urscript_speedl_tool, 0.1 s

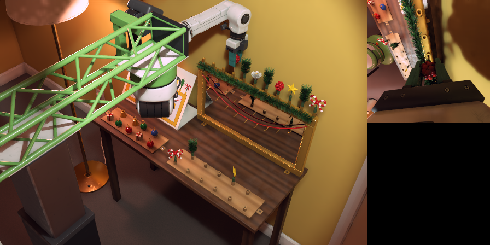R 226 1097 1562, 0 100 0, 66 0 75, 34. Base. Camera 1545, 0 69 73, 100 0 0

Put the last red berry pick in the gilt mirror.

speedl(in_tool([0.005, -0.003, 0.027, 0.00, 0.00, 0.00]), a=5)
rq_move(184)
set_base([0.000, 0.000, 0.00])
